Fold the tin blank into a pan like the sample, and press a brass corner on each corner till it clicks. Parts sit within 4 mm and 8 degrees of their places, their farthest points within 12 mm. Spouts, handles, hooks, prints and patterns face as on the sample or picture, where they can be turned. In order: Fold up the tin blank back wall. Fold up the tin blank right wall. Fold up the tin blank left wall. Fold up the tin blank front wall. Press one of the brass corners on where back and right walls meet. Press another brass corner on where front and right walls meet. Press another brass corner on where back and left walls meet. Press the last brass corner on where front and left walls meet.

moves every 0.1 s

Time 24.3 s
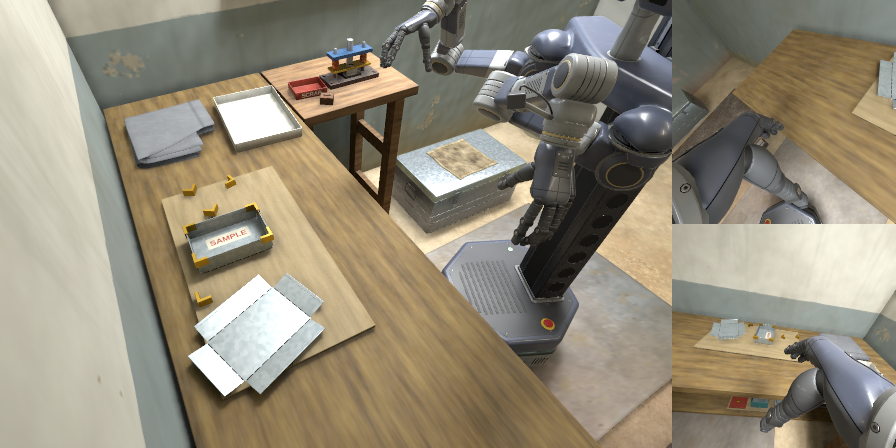C546 R545612501493585447405478477096t515488623i521606624m504606625r487607622l472604602e589639577 L580625381475595521495477597096t515512623i521394624m504394625r487393622l472396602e593612461

R501500500 L501501500
R501498500 L501499500
R501494499e500494500 L501494499e500494500
R502487499e500487500 L502487499e500486500
R502481499e500482500 L502482500e500482500
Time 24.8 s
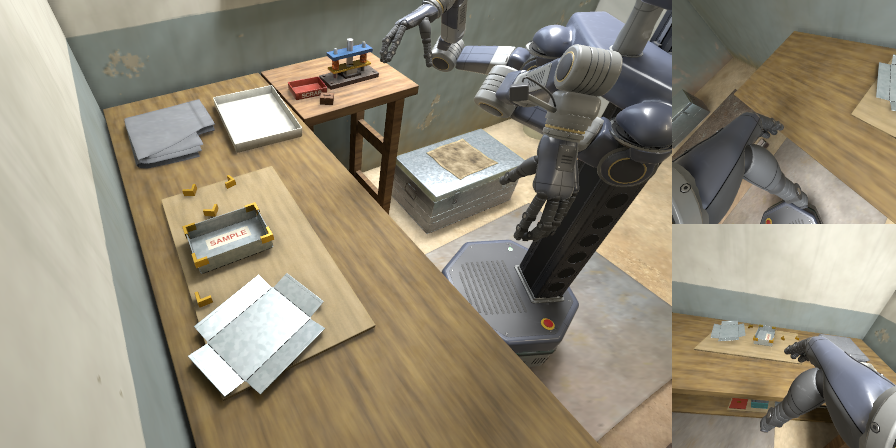C546 R545607501493585447405478477096t515488623i521606624m504606625r487607622l472604602e589636577 L580621381475595521495477597096t515512623i521394624m504394625r487393622l472396602e593609461

R501477500e499478499 L501477500e500480499
R501479500e499480499 L501478500e499480498
R501480499e499480499 L501480499e499480499
R501478499e499479499 L501479499e500479500
R501480500e500480500 L501481500e500480500
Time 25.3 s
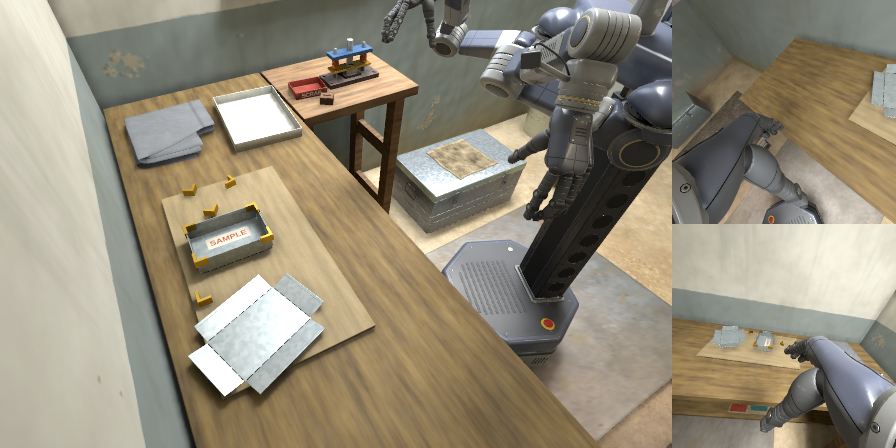C546 R545596501493585447405478477096t515488623i521606624m504606625r487607622l472604602e588623576 L580610381475595521495477597096t515512623i521394624m504394625r487393622l472396602e593597460

R502480500e500480500 L502480500e500480500
R501481500e500481500 L501481500e500481500
R501481500e500481500 L501482499e500482500
R501483500e500483500 L501483499e500483500
R501484499e500484500 L501484500e499484500
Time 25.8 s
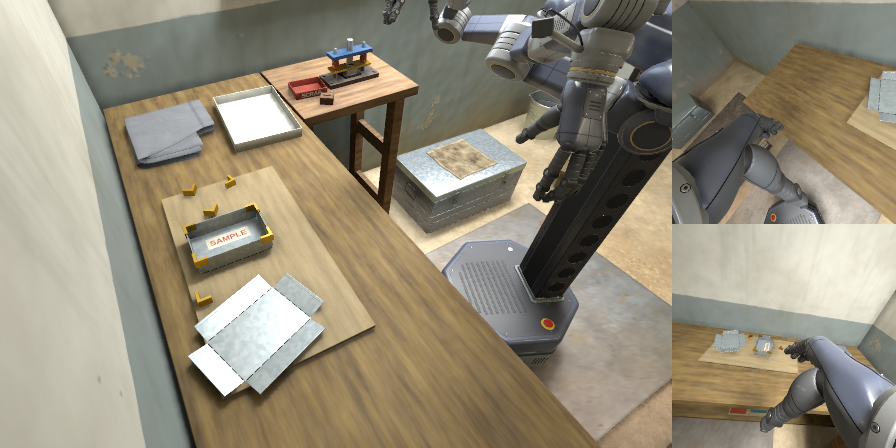C546 R545584501493585447405478477096t515488623i521606624m504606625r487607622l472604602e588613577 L580598381475595521495477597096t515512623i521394624m504394625r487393622l472396602e593587460

R502482499e500482499 L501482500e499482500
R502479500e500479499 L502479499e500479500
R501479500e500480500 L502480499e500480500
R501483499e500482500 L501483500e500482501
R501488499e501487501 L501489500e500485502
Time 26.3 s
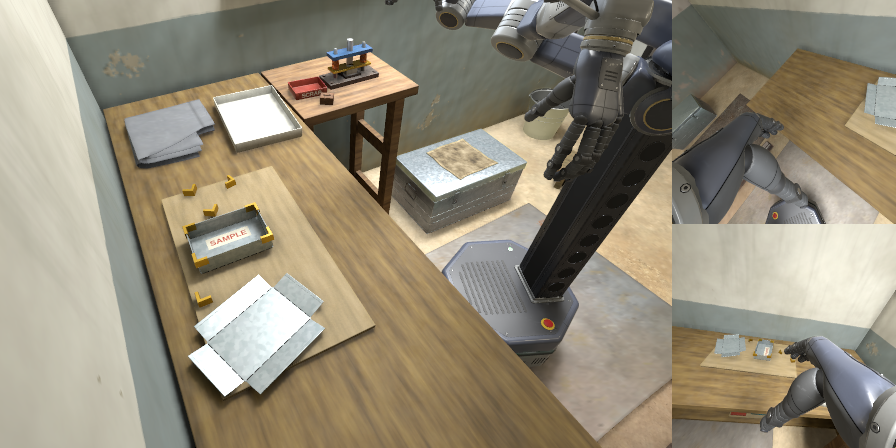C546 R545574501493585447405478477096t515488623i521606624m504606625r487607622l472604602e589602577 L580587381475595521495477597096t515512623i521394624m504394625r487393622l472396602e593576460

R501494500 L501495500
hold
hold
hold
hold
hold
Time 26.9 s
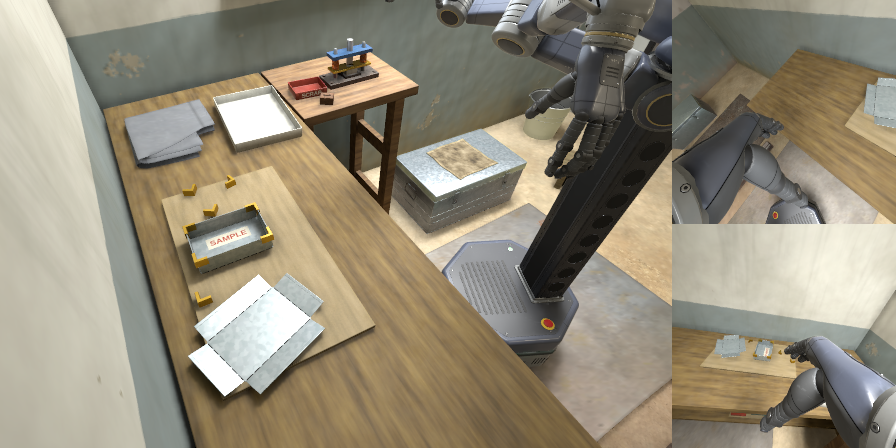C546 R545573501493585447405478477096t515488623i521606624m504606625r487607622l472604602e589600577 L580587381475595521495477597096t515512623i521394624m504394625r487393622l472396602e593574461

Le493510493
Le488518486
Le490516487
hold
hold
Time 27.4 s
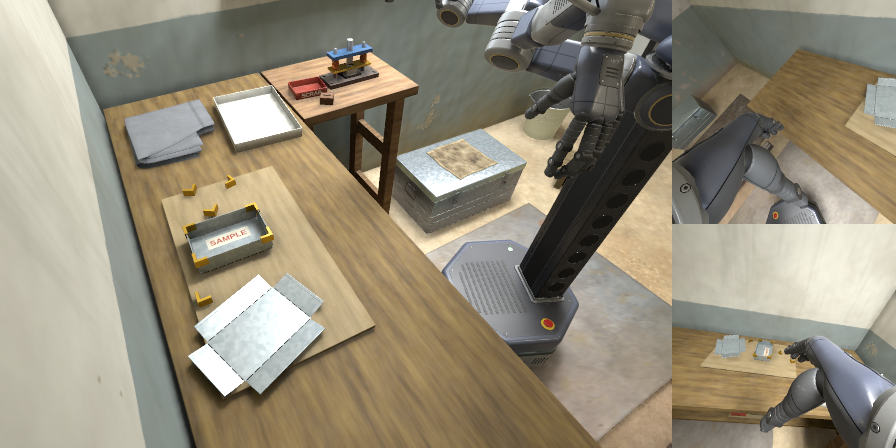C546 R545573501493585447405478477096t515488623i521606624m504606625r487607622l472604602e589600577 L580587381475595521495477597096t515512623i521394624m504394625r487393622l472396602e590580456

hold
R502500500
B504501502
B511503506
B518505510
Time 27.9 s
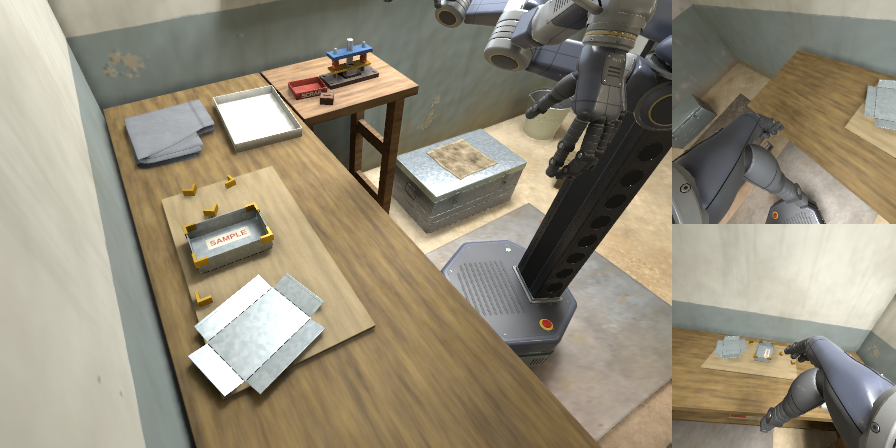C546 R543573499494584447406478476096t515488623i521606624m504606625r487607622l472604602e586600576 L579586379475595520494477597096t515512623i521394624m504394625r487393622l472396602e588580455

B524507514
B530509517
L501501498 B535510520
B539512523
B544513526
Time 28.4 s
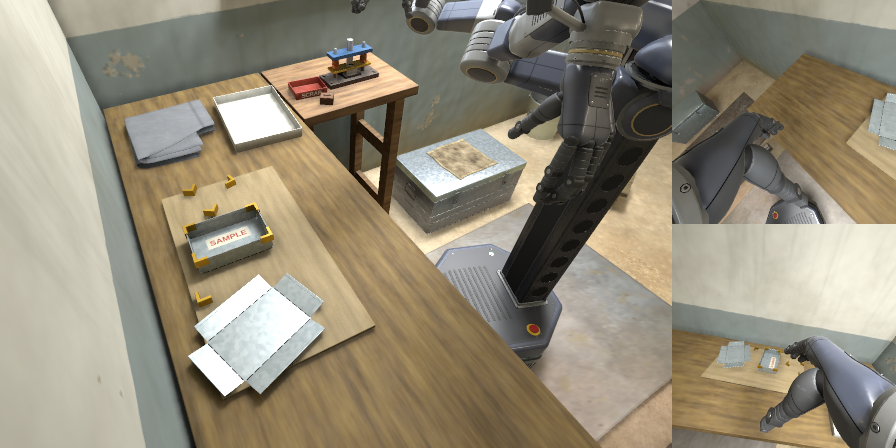C546 R523573481498585447408478468096t515488623i521606624m504606625r487607622l472604602e563600562 L569587364473595519486477596096t515512623i521394624m504394625r487393622l472396602e573580442

B548514528
B551515529
B553516530
B555517532
B555517533
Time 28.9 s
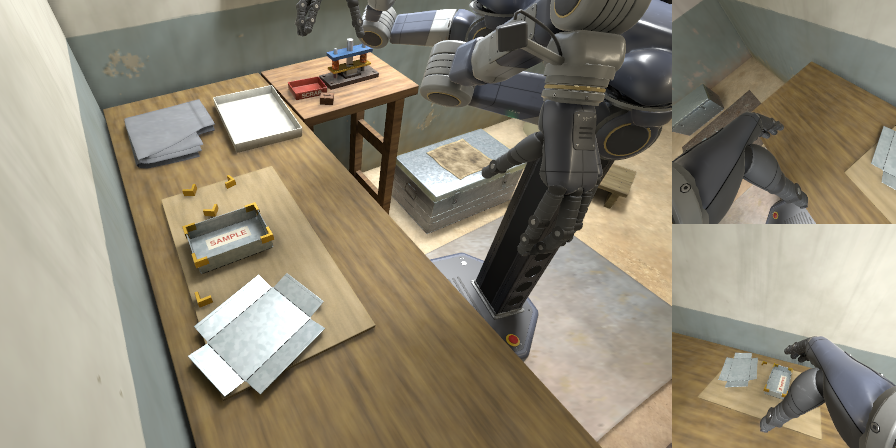C546 R496573451504585447412478458096t515488623i521606624m504606625r487607622l472604602e527600537 L554587341472595515475477594096t515512623i521394624m504394625r487393622l472396602e551580419

B555517532
B555517531
B554516531
B551515530
B548514528
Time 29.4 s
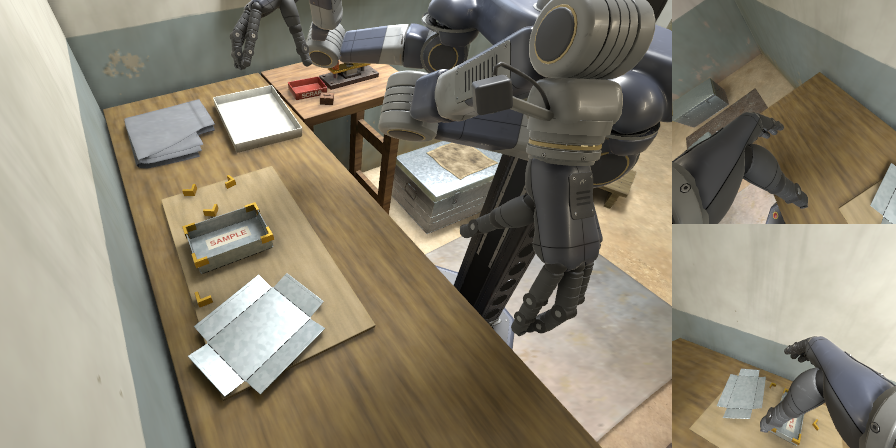C546 R472573417511585448418478447096t515488623i521606624m504606625r487607622l472604602e492600507 L544587314470595512464477590096t515512623i521394624m504394625r487393622l472396602e531579392

B545514526
B541512524
B536510521
B530509517
B524507514
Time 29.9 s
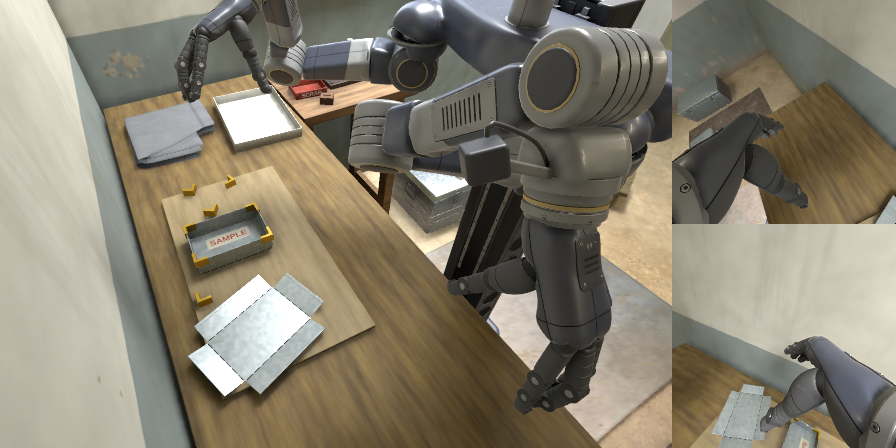C546 R458573393515585449422478441096t515488623i521606624m504606625r487607622l472604602e470600482 L538587296469595509457477587096t515512623i521394624m504394625r487393622l472396602e518579371

B518505511
B512504507
B506502503
hold
hold
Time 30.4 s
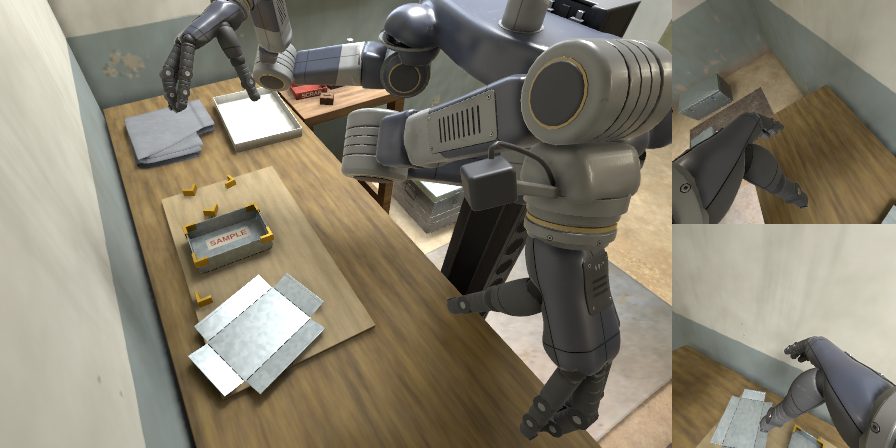C546 R456573388516585449424478439096t515488623i521606624m504606625r487607622l472604602e464600475 L537587293469595509455477586096t515512623i521394624m504394625r487393622l472396602e515579365

hold
hold
hold
hold
hold
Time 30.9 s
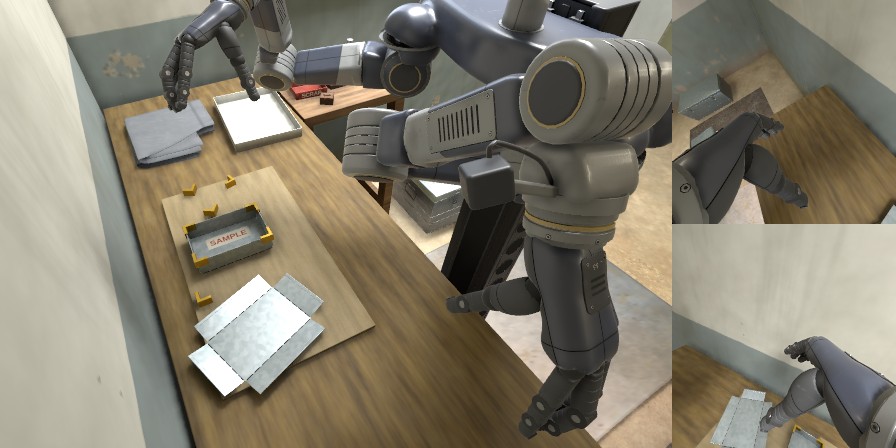C546 R456573388516585449424478439096t515488623i521606624m504606625r487607622l472604602e464600475 L537587293469595509455477586096t515512623i521394624m504394625r487393622l472396602e515579365

hold
Lt501499500i500499500
Lt524485503i501491496m500495499r500499500
Lt552455494i503480490m500483497r499490497l499497498
Lt557427475i505465476m500470490r498479491l496495496
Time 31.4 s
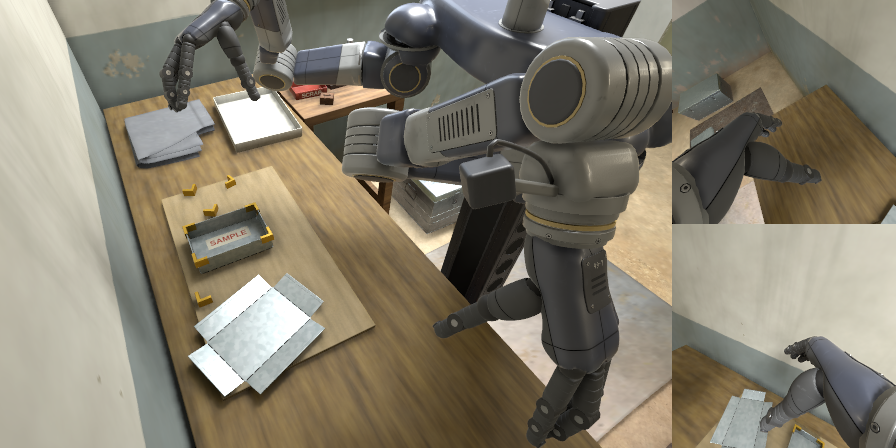C546 R456573388516585449424478439096t515488623i521606624m504606625r487607622l472604602e464600475 L537587293469595509455477586088t556484622i523381618m504381623r487386620l471395602e515579365

Lt527413457i505469475m500464481r496475486l491488490
Lt492429459i503484484m500473482r496475482l489482483
Lt479459476i501495494r497485487
Lt485484491i499502501m501497497r499496496l497496496
Lt494499501i496513513m500513510r500505504l499498498
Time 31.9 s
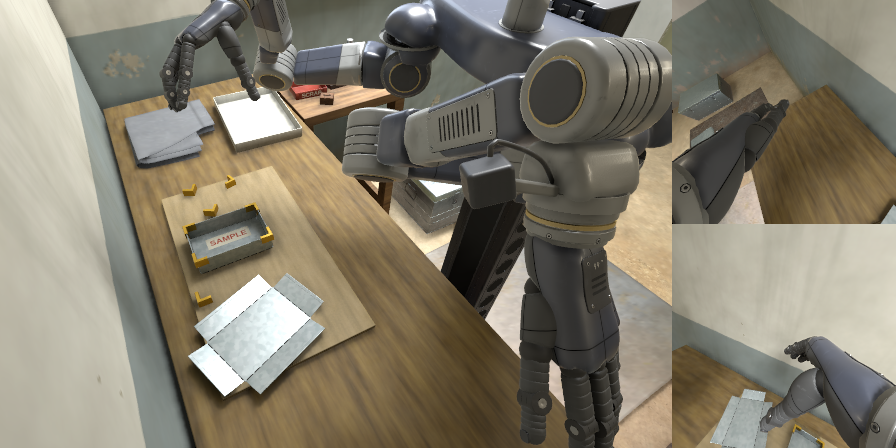C546 R456573388516585449424478439096t515488623i521606624m504606625r487607622l472604602e464600475 L537587293469595509455477586030t561399577i526359599m504350605r483359602l461380589e515579365

Lt494515510i491543528m499555521r501529517l501513510
Lt487529512i491574526m500594496r504577509l507551515
Lt475540505i496576512m502586462r507591471l515576491
Lt469541494i499547500m504546454r506564450l514563461
Lt478528492r503521460l515525459
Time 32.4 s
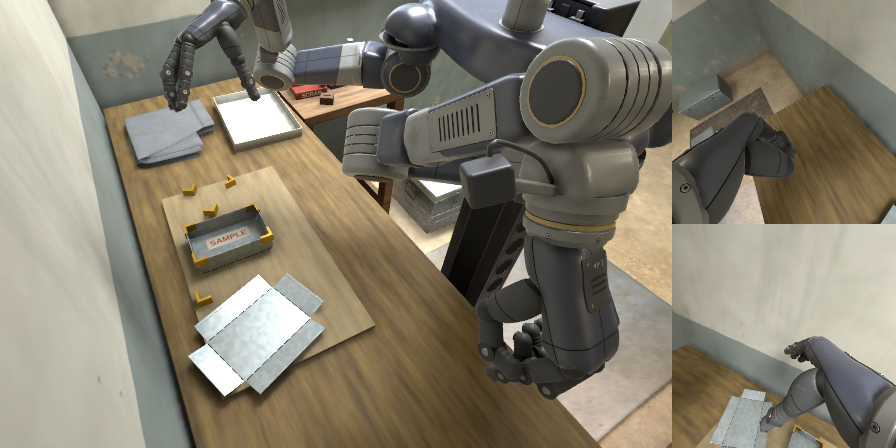C546 R456573388516585449424478439096t515488623i521606624m504606625r487607622l472604602e464600475 L537587293469595509455477586000t530446585i516446626m506455581r490460577l477460574e515579365

Lm500502492l504504478
Lt496503497m500501495r500500494l501501494
Lt498502499i501505498r500500496l500500497
Ri499500500m500490500r500497501 Lt498502500
Ri497500500m500466493r500476499l501488505
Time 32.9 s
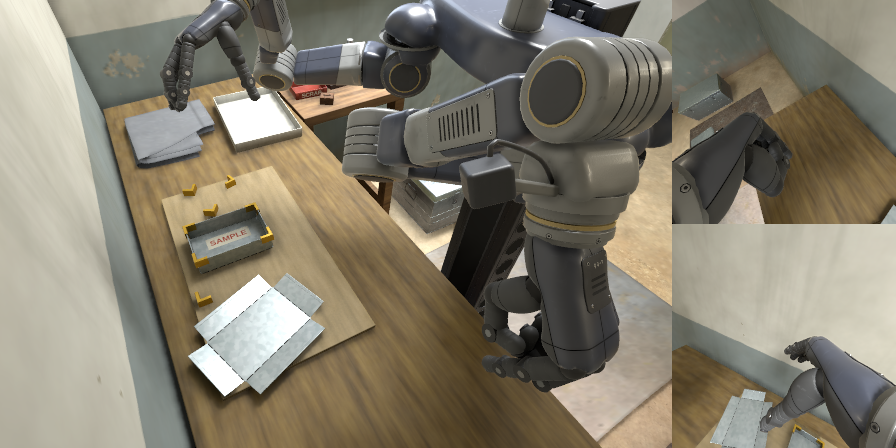C546 R456573388516585449424478439096t515488623i520606624m504599625r487604622l472604603e464600475 L537587293469595509455477586000t521455580i517452624m506457574r490460567l478462560e515579365

Ri495500500m501446471r501442481l504457504 Li500503499
Ri495500500m502452457r502441455l507438480
Rm501475463r502464451l505452456
Rr501490469l502480458 Li500501500
Rm501498493l501498479
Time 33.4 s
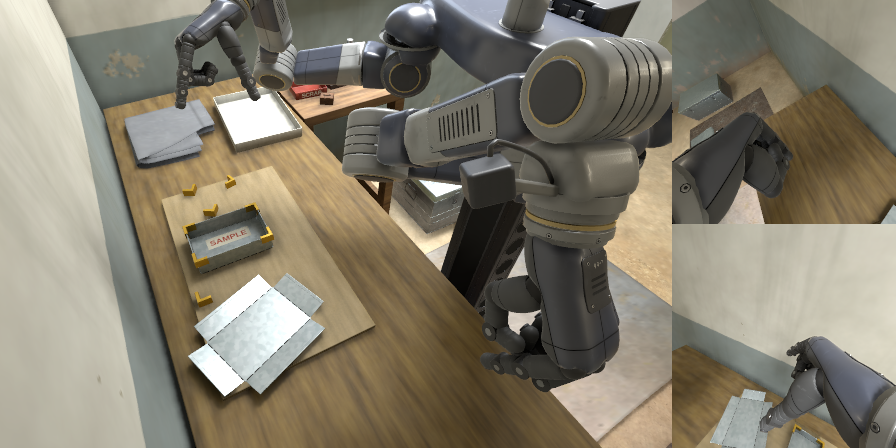C546 R456573388516585449424478439072t515488623i515605624m506544580r489539572l478538568e464600475 L537587293469595509455477586000t521456581i518454624m506457574r490460567l478462560e515579365

Rm501500495 Li500499501
Rm500500496r501500498l501500498 Li500498501
Rr501500498
Rl500500498
Rr500500498
Rl500501499
Rr500501499l500501499
hold
Rr500501499
L502499499499499500500
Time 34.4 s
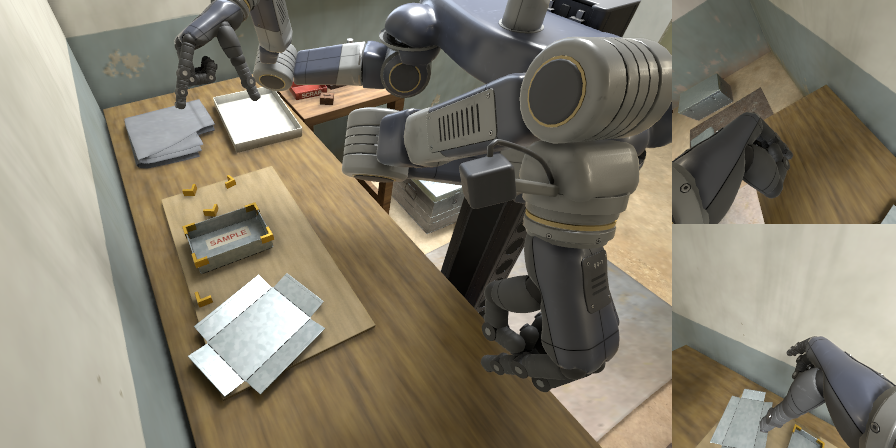C546 R456573388516585449424478439072t515488623i515605624m506544575r490540567l479539560e464600475 L537587293469595509455477586000t521456581i518452625m506457574r490460567l478462560e515579365

L503496497497498500500
L505493495494497500500e499507494
L506490493492496500500e498512492
L507487492490495500500e499513488
L508483491488494500500e499515486
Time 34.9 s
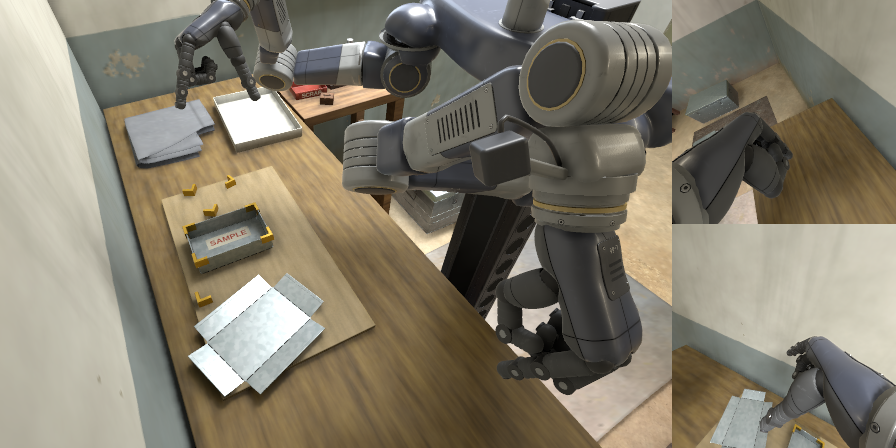C546 R456573388516585449424478439072t515488623i515605624m506544575r490540566l479539560e464600475 L539582289469595495449488585000t521456581i518452625m506457574r490460567l478462560e515584362

L508479491485493500500e500515486
L508476491483493499500e500518486
L506473493481494498500e501523482
L504471495480494498500e503524480
L500469497478495498500e505524478
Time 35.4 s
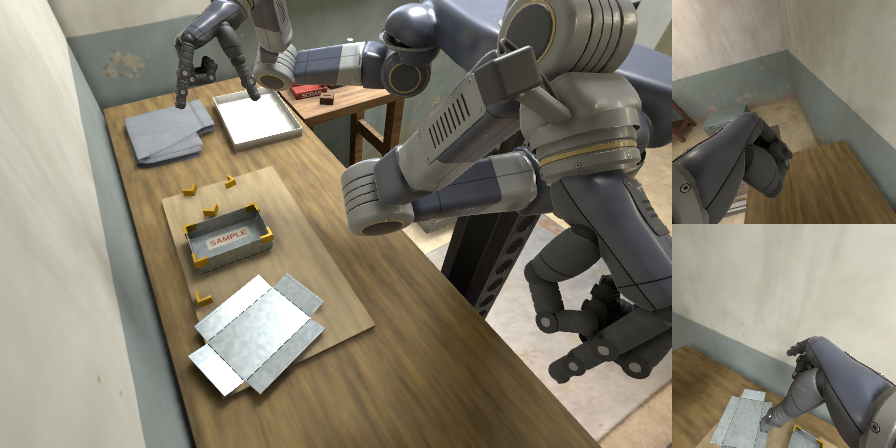C546 R456573388516585449424478439072t515488623i515605624m506544575r490540566l479539560e464600475 L542567283475588460439517577000t521456581i518452625m506457574r490460567l478462560e515594353

L496468501477496497500e507526476
L490470505476498495500e509529477
L484472508476500494500e511530477
L477475511476503493500e514529476
L471481514477505491500e516530477
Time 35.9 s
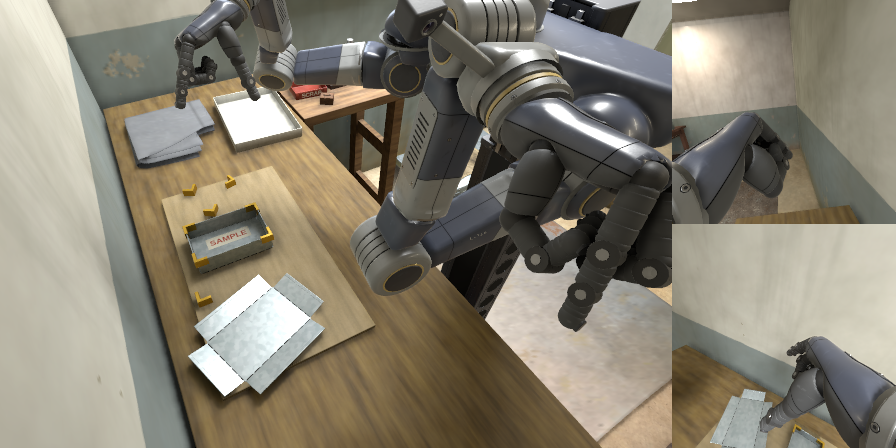C546 R456573388516585449424478439072t515488623i515605624m506544575r490540566l479539560e464600475 L536551284483566427440552561000t521456581i518452625m506457574r490460567l478462560e521609339

L464489517478507490500e518530480
L458497520479509489500e521530480
L454507522482511487500e523529480
L451517522484513486500e525527482
L450528523487515486500e526527484
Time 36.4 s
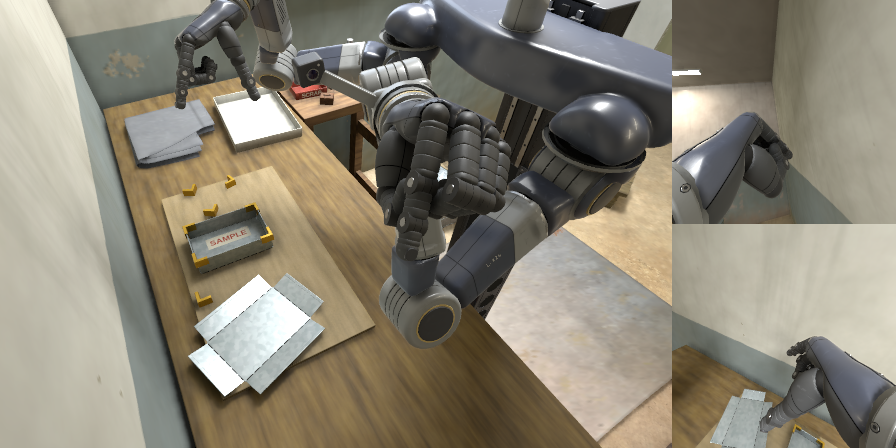C546 R456573388516585449424478439072t515488623i515605624m506544575r490540566l479539560e464600475 L510549295480536409468586541000t521456581i518452625m506457574r490460567l478462560e533625329

L450539525490517485500e526526487
L448550528494519483500e526524490
L443562534499524481500e523521494
L439575544505529480500e520519498
L445584552509530479500e516517501
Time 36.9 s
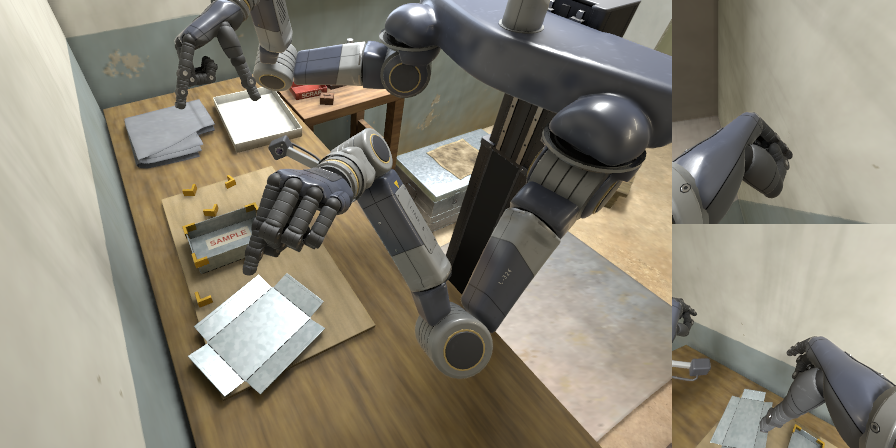C546 R456573388516585449424478439072t515488623i515605624m506544575r490540566l479539560e464600475 L477580314455540420515592537000t521456581i518452625m506457574r490460567l478462560e546638324

L457586557512529479500e513514502
L471585558514526479500e512512502
L484581557514523480500e511511503
L495576555514520481500e510510503
L503569551513517482500e509509503
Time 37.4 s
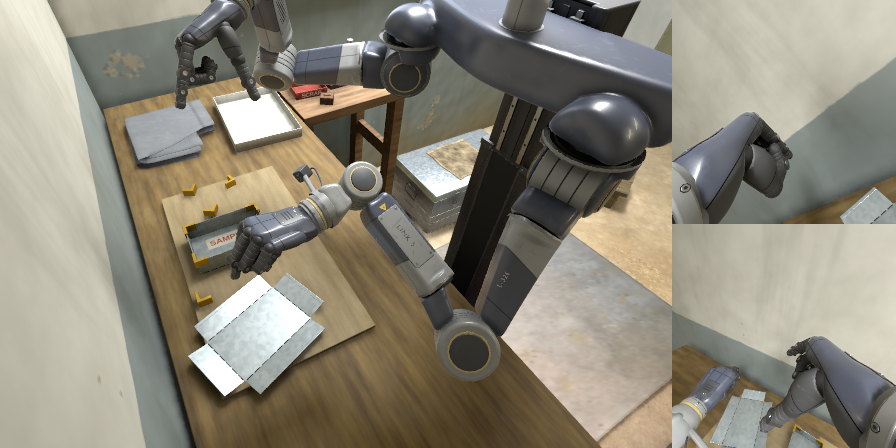C546 R456573388516585449424478439072t515488623i515605624m506544575r490540566l479539560e464600475 L462627346448575458564566538000t521456581i518452625m506457574r490460567l478462560e552645326

L509561546512515483500e508508502
L513552540511512485500e507506502
L515541534510509488500e505505502
L514532527508507490500e504504501
L512524520506505492500e503503501
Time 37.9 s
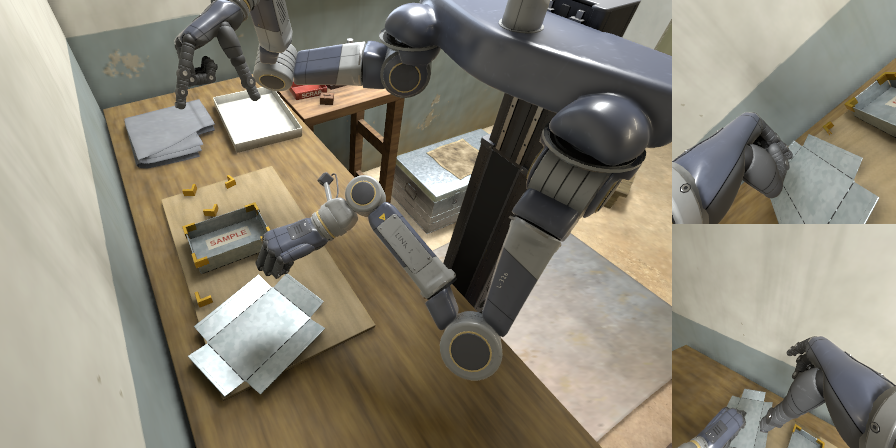C546 R456573388516585449424478439072t515488623i515605624m506544575r490540566l479539560e464600475 L469655369464592484586540533000t521456581i518452625m506457574r490460567l478462560e556648327

L508515512504503495500e502501500
L505507506502502498500
L502502501
hold
hold
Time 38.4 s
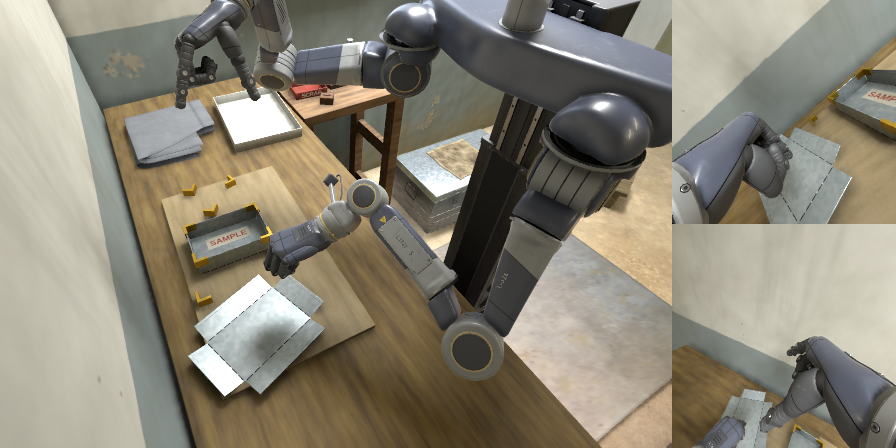C546 R456573388516585449424478439072t515488623i515605624m506544575r490540566l479539560e464600475 L471659372468594489589534531000t521456581i518452625m506457574r490460567l478462560e557649328

L501500500
hold
hold
L502500500
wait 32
R500508499500498501500t500508502i500486502 L498509499499500501500
R498518498500495503500t500512501i500483498 L495518497499500502500
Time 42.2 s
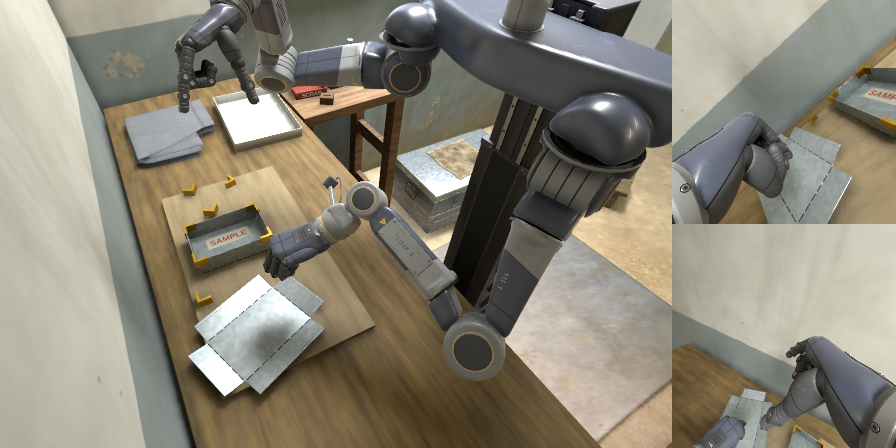C546 R455576388516585449425477438063t515492624i515597625m506544575r490540566l479539560e464602475 L470662372467594488588535531000t521456581i518452625m506457574r490460567l478462560e557649328

R495530496501491505500t500512501i500485496 L490530494499500504500
R493539495501488507500t500509498i500488485 L486539493498500506500e516509502
R492545494501486508500t500509493i501489485 L487540494498500506500e513508502
R492547494501485509500t500512485i501490489 L491536495499500504500e511507504
R492548494501486509500t501511484i502490496 L496529498500500502500e508506505
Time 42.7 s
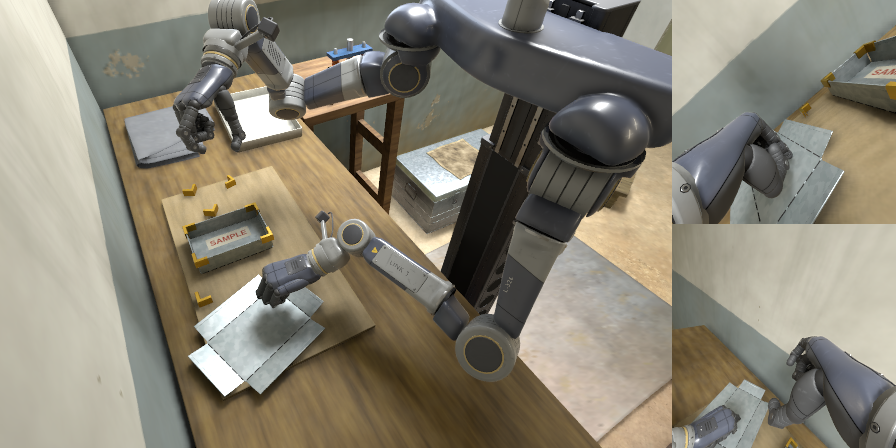C546 R450599385516588455447469421032t516512614i516575608m506544575r490540566l479539560e469621476 L464681368459590486585543530000t521456581i518452625m506457574r490460567l478462560e565654329

R493547494501486508500t501511489i502489499 L499521500e505504504
R493547494501485508500t501511495i501495500 L501517503e503504504
R492548494501485509500t501510499i500496500 L501516503e502503504
R490549494501486509500t500503500 L501519503500500499500e501503504
R489549494501486508500t500504498i501492496m500500498r500500498l500500498 L500521503
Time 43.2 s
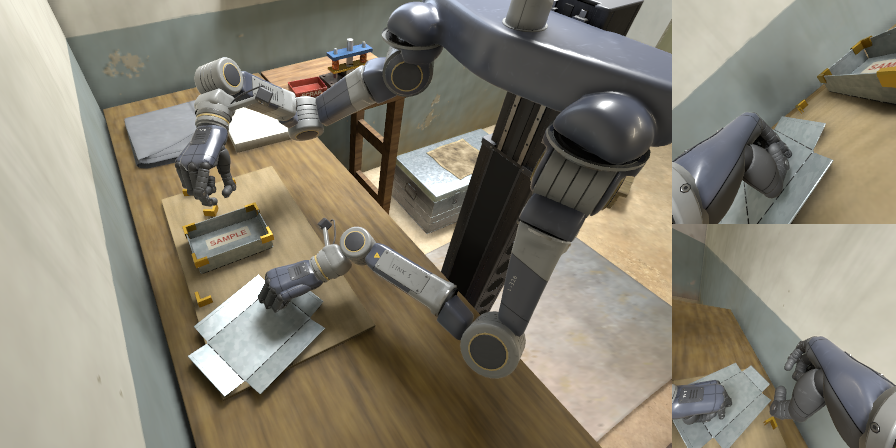C546 R446625381513591461476464410015t517525607i517566607m506543574r490540566l479539560e477636474 L464685369456589485583547530000t521456581i517449625m506457574r490460567l478462560e567655331

R489549494501486508500t500501500i500499500m501500500r499500500l501500500 Li500503499
R488548493501486508500t501503500m500500501l500500501
R488548493501485509500t500503500i500498501m500500501l500500501e504508493 Li501505498
R489549494501485509500t501510496i502490496m500500497r500500497l500500498e502505493 Li501506498
R491549493501487507500t500501500i500501500m500501500r501500500l501500500e501504491
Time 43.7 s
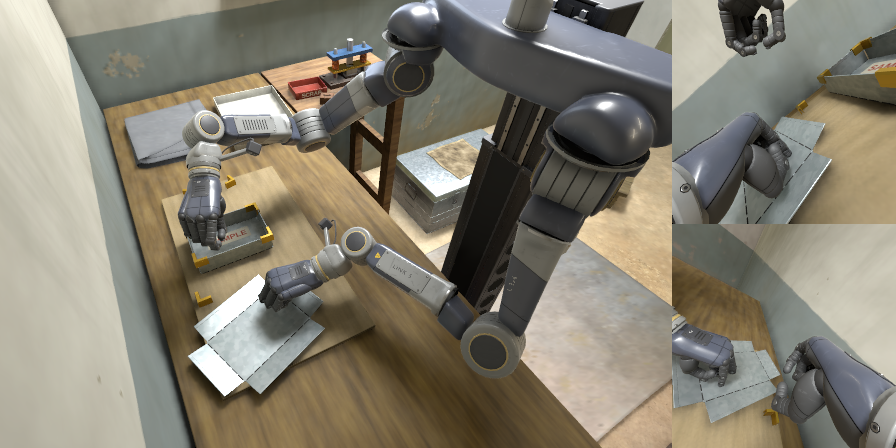C546 R441652378509593465507464407003t518533604i519558605m506543572r490540565l479539559e481642470 L464685369455588485583547530000t521456581i517448626m506457574r490460567l478462560e567656331

R494548492502488505500m500500501 Li501509497
R499545490504491503500l500500501 Li501508497
R504541489506494500500 Li501507498
R506532490506497498500 Li501508497
R505521493504499498500
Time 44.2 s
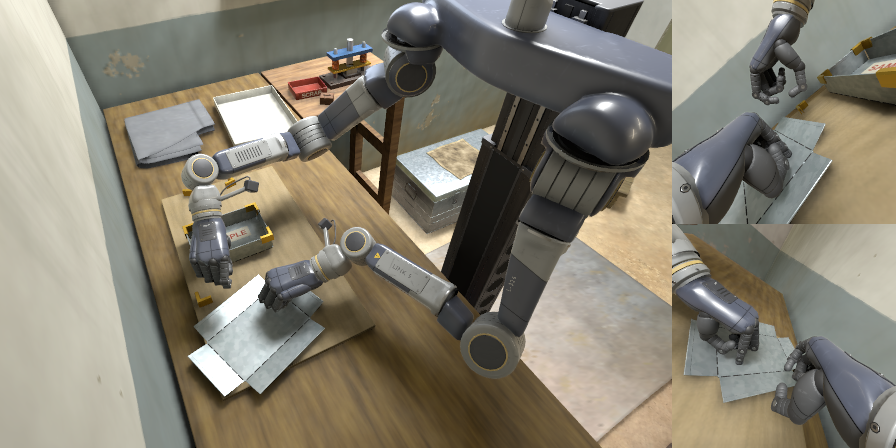C546 R443672374512596474520472406010t517529606i518565607m506543574r491540566l479539560e481644463 L464685369455588485583547530000t521456581i517449625m506457574r490460567l478462560e567656331

R502511497 Li501509497
R499504499501500500500
R498501500 Li502509497
hold
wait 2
R498502500 Li501509497
